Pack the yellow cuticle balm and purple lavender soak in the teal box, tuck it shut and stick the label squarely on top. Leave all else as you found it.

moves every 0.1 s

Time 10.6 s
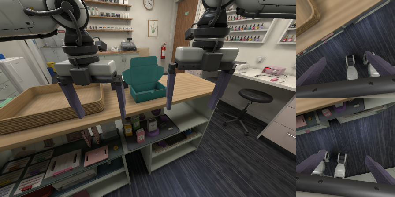C532 R532548316500600500600500501128e594494275 L460556314500600500600500502128e398500274 E499532

hold
R500498500 L500498500
R500493500e500493500 L500493500e500493500
R500486500e500485500 L500486500e500485500
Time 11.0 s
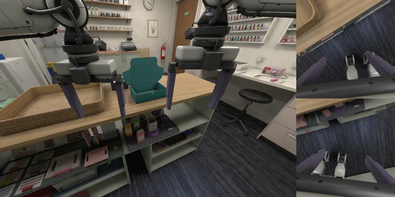C532 R532548316500600500600500501128e594495275 L460555314500600500600500502128e398501274 E499532

R500480500e500480500 L500480500e500480500
R500476500e499479500 L500476500e501478500
R500474500e499478500 L500474500e501478500
R500477500e499478500 L500477500e500479500
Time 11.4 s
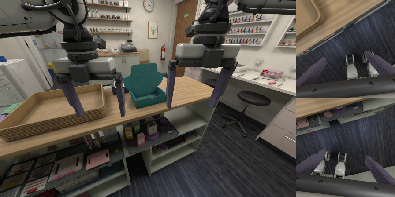C532 R532546316500600500600500502128e594493275 L460554314500600500600500502128e398500274 E499532

R500480500e500479500 L500480500e500479500
R500480500e500479500 L500480500e500479500
R500480500e500479500 L500479500e500479500
R500479500e500479500 L500479500e500479500
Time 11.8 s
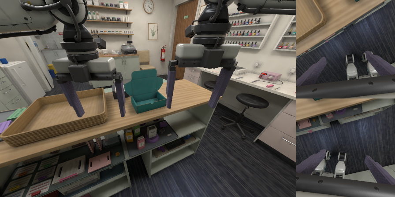C532 R532547316500600500600500501128e594493275 L460554314500600500600500502128e398500274 E499532

R500479500e500480500 L500480500e500479500
R500479500e500480500 L500480500e500480500
R500481500e500480500 L500481500e500481500
R500483500e501481500 L500482500e500481500
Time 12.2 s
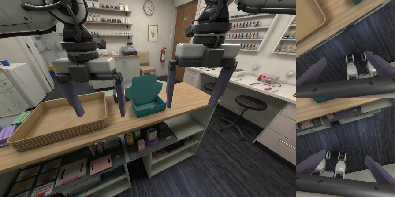C532 R532546316500600500600500502128e594494275 L460554314500600500600500502128e398501274 E499532

R500487500e502482501 L500487500e499482501
R500493500e501489501 L500493500e499489501
hold
hold
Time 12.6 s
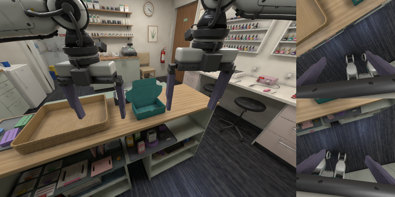C532 R532549316500600500600500502128e594494275 L460556314500600500600500502128e398500274 E499532

hold
hold
hold
E510503
E535510
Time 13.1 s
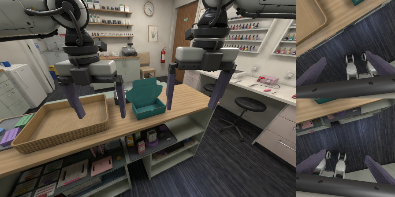C532 R533548316500600500600500501128e595494274 L461556314500600500600500501128e398500275 E500532

E565518
E587524
E588525
E567519
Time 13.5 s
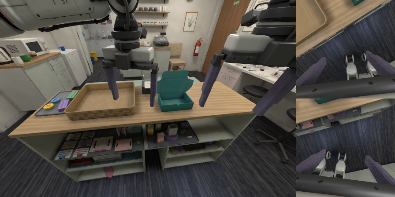C536 R555547304500600500597500474128e603492248 L485554322500600500597500474128e414498301 E515536

hold
hold
hold
hold
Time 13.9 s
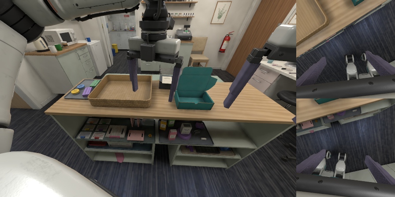C539 R568545293500600500590500457128e605491229 L502553323500600500591500458128e428497316 E526539

hold
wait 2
B501500505
B503500518
B505500535
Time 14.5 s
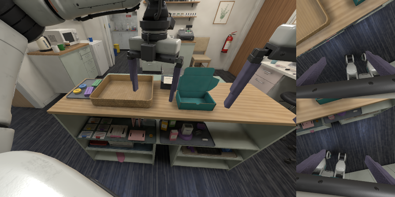C539 R568545293500600500590500457128e605491229 L502553324500600500591500457128e428497316 E526539

R499500501 L499500501 B507500550
B509501558
R499500501 L499500500 B509501559
B508500552
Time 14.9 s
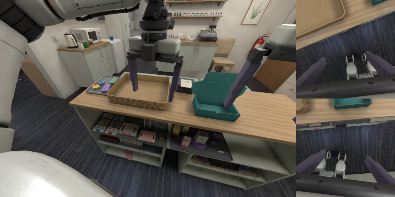C539 R568545293500600500590500457128e605491232 L502553324500600500591500458128e426497315 E526539

B506500540
B503500523
R501500499 B502500509
L501500499 B504500508
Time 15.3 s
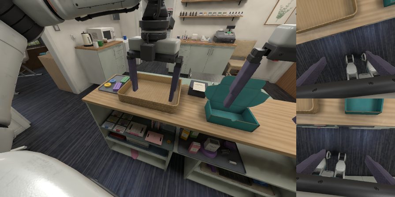C539 R567545293500600500590500457128e605491229 L502553323500600500591500457128e428497315 E526539

R501500499 B508500517
R500500501 B514500529
L499500502 B519501539
B523501548
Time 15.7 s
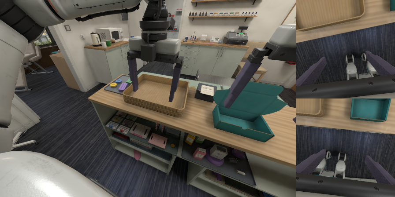C539 R568545293500600500590500457128e605491232 L502553323500600500591500457128e427497316 E526539

R499500501 B526501555
L499500500 B530502562
B533502568
B535502573
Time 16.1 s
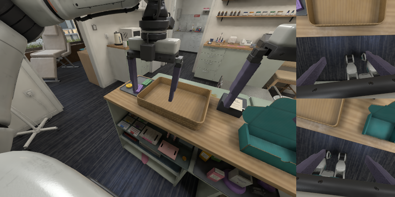C539 R567545293500600500590500457128e605491229 L502553324500600500591500458128e428497316 E526539

B536503576
R499500500 B537503577
R499500501 B537503578
B536503577
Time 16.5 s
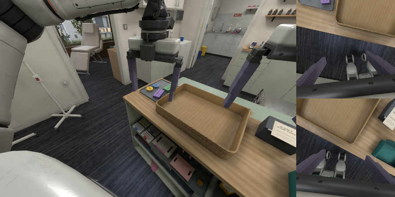C539 R567545293500600500590500457128e605491229 L502553324500600500591500458128e428497316 E526539

B535503575
B534502571
B531502566
B528501559
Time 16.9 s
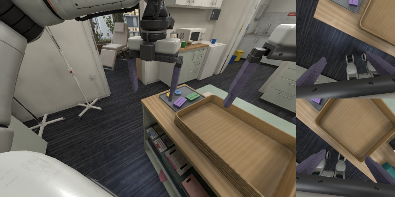C539 R567545293500600500590500457128e604491229 L502553324500600500591500458128e428497315 E526539

B525501552
B521501544
R500500499 B517501535
L500500499 B512500526
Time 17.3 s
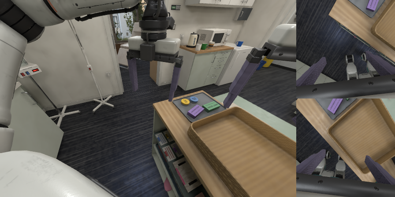C539 R567545293500600500590500457128e605491231 L502553323500600500591500457128e427497315 E526539

L501500499 B507500516
R501500498
hold
hold
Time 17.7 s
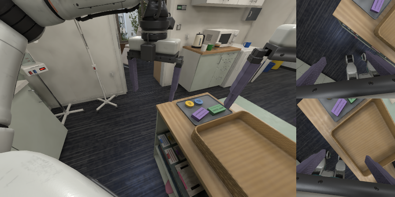C539 R568546293500600500590500457128e605491229 L502553323500600500591500457128e428497316 E526539

hold
R500500501
hold
hold
R500501501500500500496 L500500500500500500496
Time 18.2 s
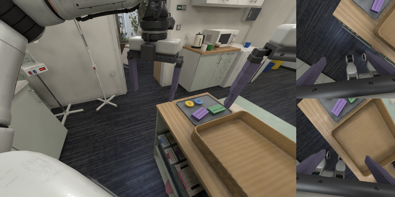C539 R568545293500600500590500457128e605491229 L502553324500600500591500458128e428497316 E526539

R501504508501502499500 L499502503502501499500
R502509516502504499485 L498505506504502497484
R503516529503507498500 L495508511507503495500
R505521540504510496487 L493511515511505494471
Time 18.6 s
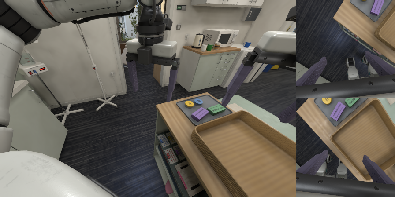C539 R568549301502600503587500451113e603492234 L501555326504600506589499455113e424499316 E526539

R506523545504511496500e484505527 L493512518512506493500
R506524546505511496489e482506527 L493512518512506492487
R506525546506512496500 L493512517513506492500
R506525546506512496488 L493512517513506492488
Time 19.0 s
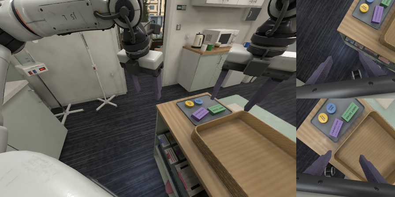C539 R571560320509599508577498437090e596496246 L498560334517595525584499447086e412505314 E526539

R506524547506511496500 L493511517512506492500
R506524546506511495491 L494511516511505493496
R505526543505511496500 L495508511509503495500
R505528539505510496496 L497504506506502497500
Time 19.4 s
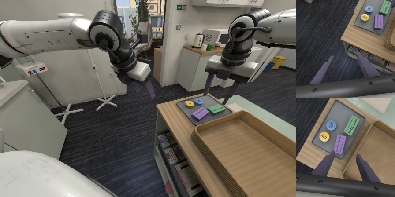C539 R573571340516598512565499424069e585504260 L495565340529588538580500440070e401512312 E526539

R505531530504507497500 L499502503
R504534521503505498500
R503537512 L500500500500501500500
R501538505502501499500e501513505
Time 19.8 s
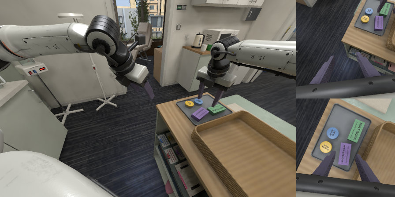C539 R575586350520597514559499419065e579515268 L495565341530587540579500439070e400514311 E526539

R501530502
R500519500
R500509500
hold
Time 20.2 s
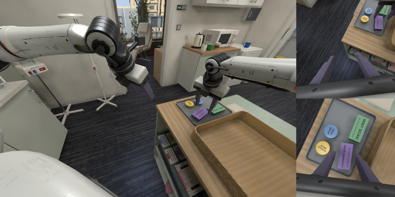C539 R575596350521597515559500419065e580518268 L495566341530587540579500439070e399514311 E526539

R500500500
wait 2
R500503500
R500508499
R500514499
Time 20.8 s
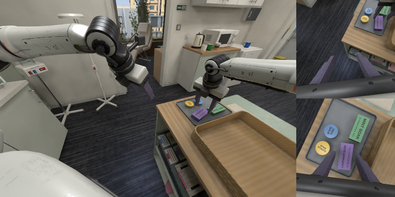C539 R575598350521597515559500419065e580519268 L495566341530587540579500439070e400514311 E526539

R500518499
R500520499
R500519500
R500516500
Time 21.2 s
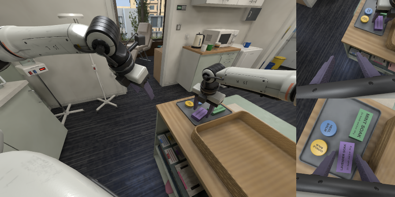C539 R575606350521597515559500419065e580523269 L495566341530587540579500439070e400514311 E526539

R500512500
R500507500
hold
hold
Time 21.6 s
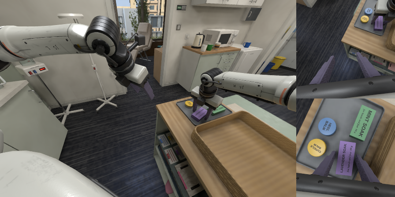C539 R575609350521597515559500419065e580525270 L495566341530587540579500439070e400514311 E526539

R500499500500499501476
hold
R500500500500500500500
hold
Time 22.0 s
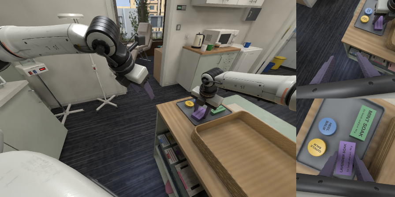C539 R575609350520597515559500419048e581525269 L495566341530587540579500439070e400514311 E526539

hold
hold
R500500500500500500493
R500500500500500500504
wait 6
R500492500
R500483500 L501500500
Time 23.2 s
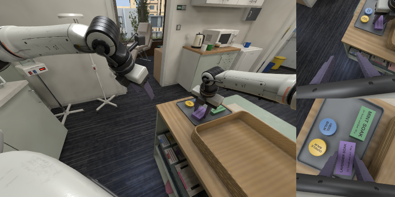C539 R575607350520597515559500419047e581524269 L495566341530587540579500439070e399514311 E526539

R500469500 L506501502
R500459500 L515502506
R500456497 L529504512e528488512
R500458493500499500500 L542506517
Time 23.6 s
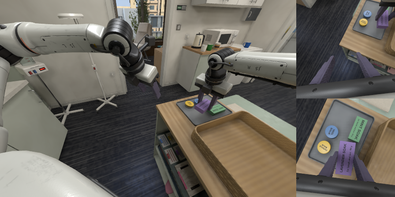C539 R575592349520597515559500419047e581516267 L502567344530587540579500439070e407511314 E526539

R501463486500497500500 L547507519
R500468478499496500500e513473481 L548507519
R500475468499494500500 L549506519500499499500
R501480461500493500500 L548506519
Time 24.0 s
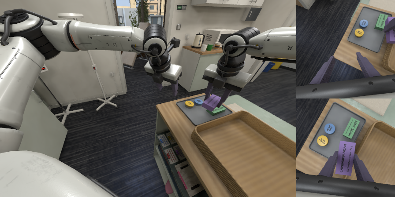C539 R575576338520596518566500425047e588504258 L526570354529587539580500440070e428508321 E526539

R501484455500492500500 L549507519
R501486452499491500500 L549507519
R500487451498491500500 L548506519
R500487450498491500500e522487460 L547506519
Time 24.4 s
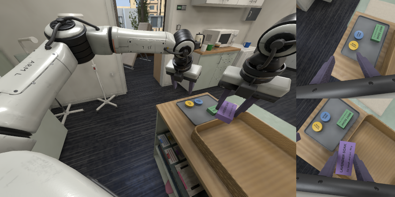C539 R575570317518596520575500434047e601496241 L547573362529587539580500440070e450511323 E526539

R501487450499491500500e521490458 L545509518
R501487450499491500500e521495458 L541512517
R501487451499491500500e519499458 L533519514
R500487451499491500500e517502457 L523526510
